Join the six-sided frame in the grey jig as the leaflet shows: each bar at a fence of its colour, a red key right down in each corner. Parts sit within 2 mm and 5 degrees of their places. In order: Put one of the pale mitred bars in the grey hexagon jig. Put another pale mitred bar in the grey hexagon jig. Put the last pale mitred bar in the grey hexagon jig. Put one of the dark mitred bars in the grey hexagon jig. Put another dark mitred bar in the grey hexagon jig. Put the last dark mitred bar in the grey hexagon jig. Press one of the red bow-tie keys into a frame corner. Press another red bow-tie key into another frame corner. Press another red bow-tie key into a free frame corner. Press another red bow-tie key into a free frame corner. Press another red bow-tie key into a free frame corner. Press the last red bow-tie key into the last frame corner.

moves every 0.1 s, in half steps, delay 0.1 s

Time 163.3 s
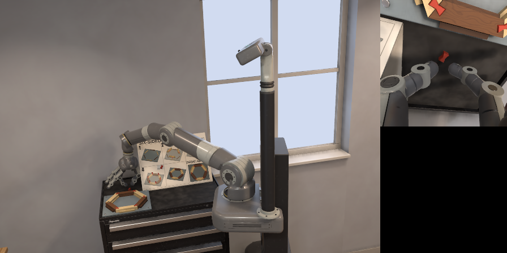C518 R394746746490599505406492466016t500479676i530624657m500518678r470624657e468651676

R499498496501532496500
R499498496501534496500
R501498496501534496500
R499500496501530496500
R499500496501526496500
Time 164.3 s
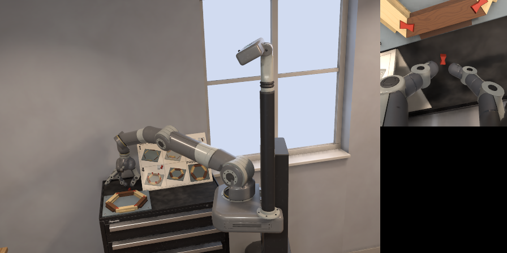C518 R394746745498600508401497514016t500479676i530624657m500518678r470624657e464654672

R500526500
R500528500
R500522500
hold
R500502500
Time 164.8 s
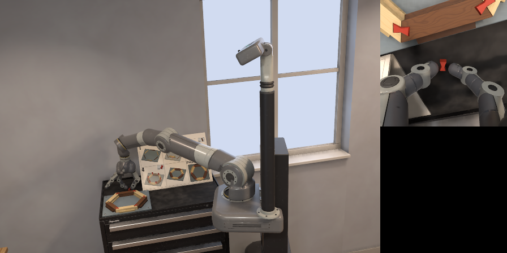C518 R394751745498600508401497514016t500479676i530624657m500518678r470624657e463658672

hold
hold
Rt500505500m500495500
hold
hold
Rt500505500m500495500
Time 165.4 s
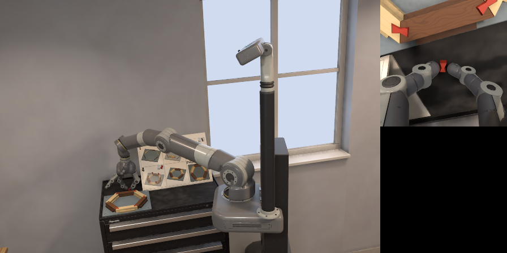C518 R394752745498600508401497514010t500482676i530624657m500515678r470624657e463658672

Rt500505500m500495500
Rm500495500
Rt500501500m500498499
Rt500503498i500497503m500493497r500497503
Rt500506497i500493506m500489495r500493506
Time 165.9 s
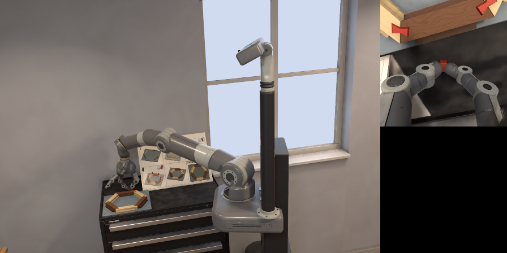C518 R394751745498600508401497514003t500486676i530624657m500512679r470624657e463658672

Rt500507497i500493506m500489495
R500492500t500508497i500492506m500488495r500492506
R500476500i500492506m500489495r500492506
R497454493i500492506r500492506
R491436482500498498500i500492505r500492505
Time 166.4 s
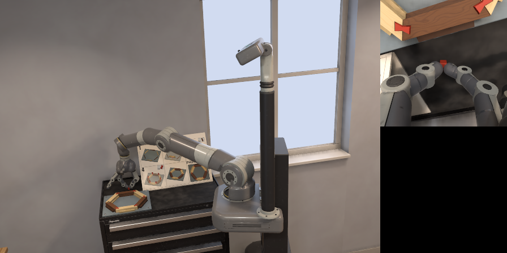C518 R394748745498600508401497514000t500487676i530613666m500510678r470613666e463656672

R480442460500492498500i500492505r500492505
R466468434500484500500i500492505r500492505e483460455
R456490418500482500500i500492505r500492504
R453498412500482500500
R455498412498480500500
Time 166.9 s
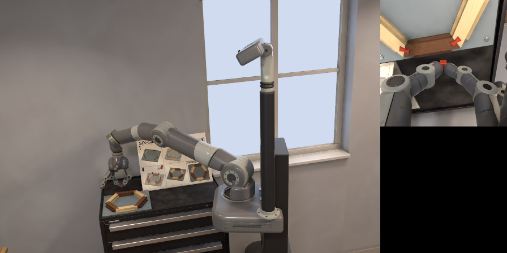C518 R385738729497600508400497502000t500487676i530601674m500510678r470601674e461646663

R455498414498480500500r500495502
R456500418500482500500
R458502422500482500500
R469506440500486500500
R483518467
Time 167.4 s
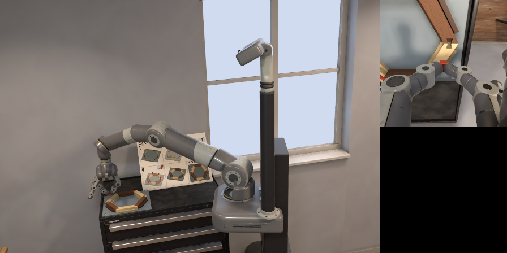C518 R373738706496600507401497484000t500487676i530599675m500510678r470595676e457642651

R494518487498498500500
hold
R500500500
hold
hold
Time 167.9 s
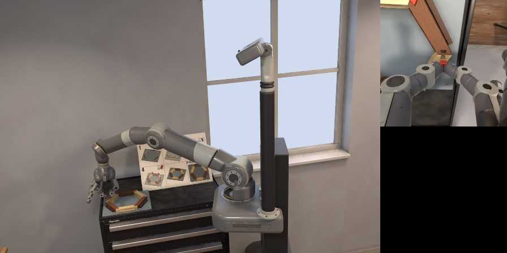C518 R372741703496600507402497483000t500487676i530599675m500510678r470595676e455643649

R501506492
R503510482502498500500
R503512482
R502512490
R502512498
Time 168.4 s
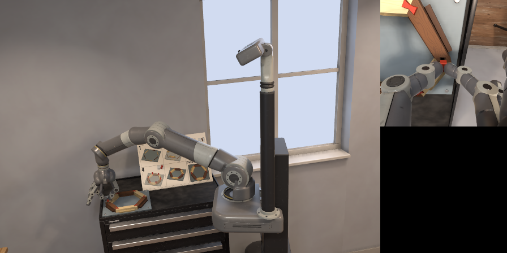C518 R372743700496600508402497482000t500487676i530599675m500510678r470595676e455641647

R502508500
R500504500
Rt500505498i500500499m500492497
Rt500504498i500503498m500494497r500505498
Ri500505497r500508496
